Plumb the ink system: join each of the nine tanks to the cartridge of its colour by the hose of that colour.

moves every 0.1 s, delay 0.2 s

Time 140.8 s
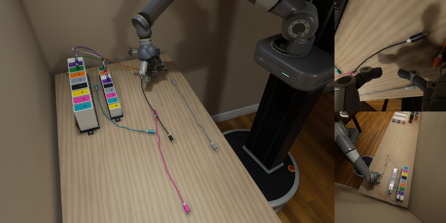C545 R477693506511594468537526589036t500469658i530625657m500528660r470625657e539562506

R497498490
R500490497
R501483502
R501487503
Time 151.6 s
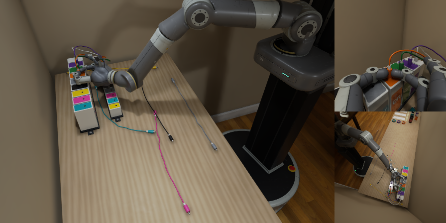C545 R395670488406507533534506594004t500484657i530595676m500511660r470595676e525590468

Rt500485502i500518487m500519501r500517487
R500499500i500513490m500512502
R500499500t500496501i500508493m500504501
R501498499i500502498r500503497
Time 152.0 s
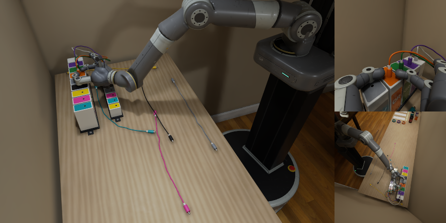C545 R395670489406508534534506594029t500473657i530617663m500525659r470620661e525590468

R507497495t500501500m500499500r500503497
R515494488498500499500r500503497
R518489478495500496500r500506494
R518485471491500493500
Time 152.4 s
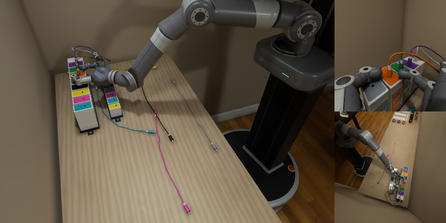C545 R396669488406508533534506594037t500469658i530625657m500529660r470618663e525589467

R517483468488500491500
R516483468487500489500
R516483468486500488500
R517482468485500488500
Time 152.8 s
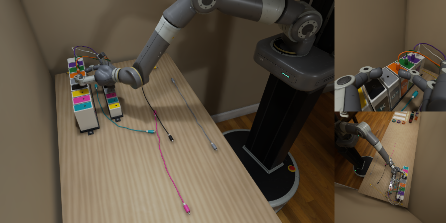C545 R404664476407520531535514593036t500469658i530625657m500529660r470619662e530573464

R520481472485499488500
R525480477485497489500
R534478486485495491500
R542478492486494492500
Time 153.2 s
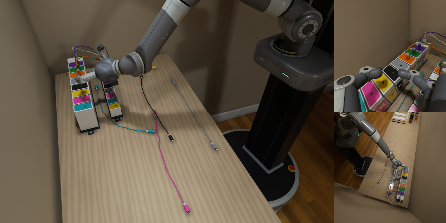C545 R412656462412542524538528588036t500469658i530625657m500529660r470619662e538555463

R545487492486493492500
R544498488486492491500
R539509485486492490500
R535515484486493489500
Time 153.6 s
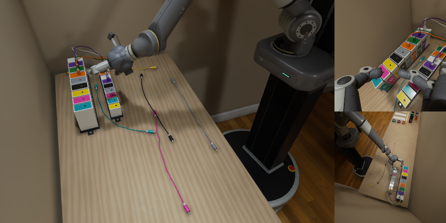C545 R430648457417556507535542584036t500469658i530625657m500529660r470619662e550537474

R531517484487495487500
R529516484487496486500
R528515484488497485500
R527516486490498484500
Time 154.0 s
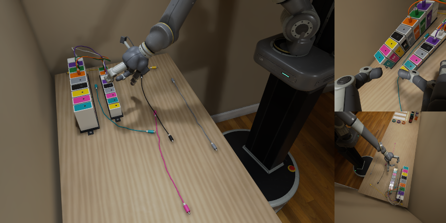C545 R445653451426566489534552579036t500469658i530625657m500529660r470619662e555533485

R526515485491499484500
R526515485492501483500
R526515485495502482500
R527515483497503482500
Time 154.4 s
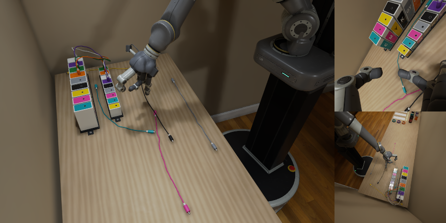C545 R459661443445579474546555570036t500469658i530625657m500529660r470619662e556532488

R527515482499504482500e500499456
R527516484502506482500e500502455
R528517483504507483500
R529517481506507484500
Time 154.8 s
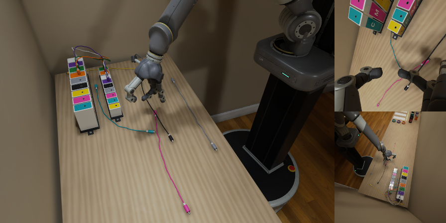C545 R471668435466590471563544564036t500469658i530625657m500529660r470619662e557531472

R530518481507507485500
R531521481508508485500
R531527480509509486500
R532532480509508488500
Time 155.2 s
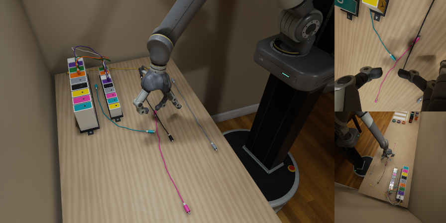C545 R485676428487597481578522559036t500469658i530625657m500529660r470619662e558534453

R527531483506505493500
R520526489503503497500
R513519494
R508513496500500499500
